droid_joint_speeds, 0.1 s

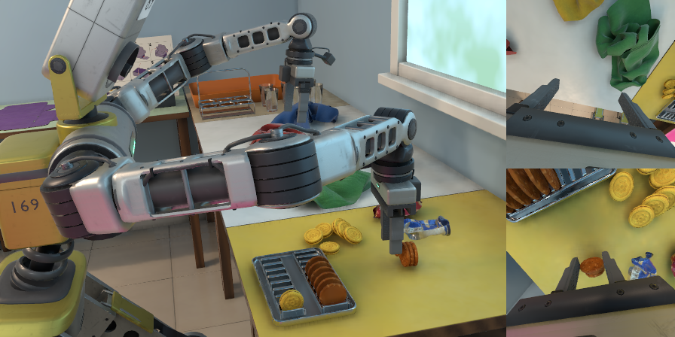R joints 101 27 -104 72 -78 85 -129, 543 -161 53, 0 -1 -100, 13 99 0, 42. L joints 115 44 -102 70 109 -109 29, 490 309 180, -14 0 -99, 4 -100 0, 110. Torso joints 238. Base. Camera 194 -941 514, 13 93 -35, 98 -17 -7

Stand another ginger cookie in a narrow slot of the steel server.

[0.44, 0.14, -0.27, 0.51, 0.35, 0.01, 1.44, 0.64, 0.02, -0.02, 0.01, -0.05, 0.01, -0.04, -0.02, 0.00, -0.019, 0.000, 0.000, 0.00]
